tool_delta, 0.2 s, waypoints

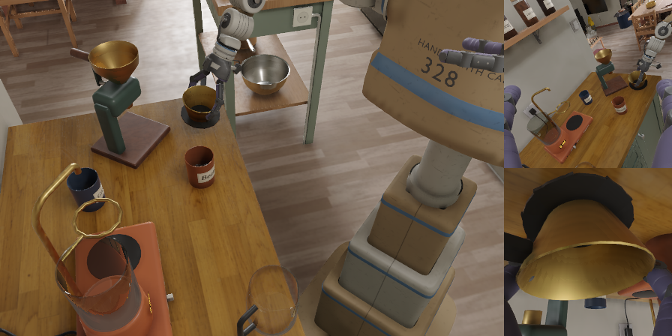R -138 806 944, -43 83 -36, 63 -1 -78, 80, tips 0 -51 146, 0 46 147. L 274 335 504, -83 14 54, 55 37 75, 126, tips 0 75 146, 0 -74 147. Camera 897, 0 75 67, 100 0 0

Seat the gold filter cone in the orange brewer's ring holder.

R456522497495500498485t500514500i500477497 L500500500
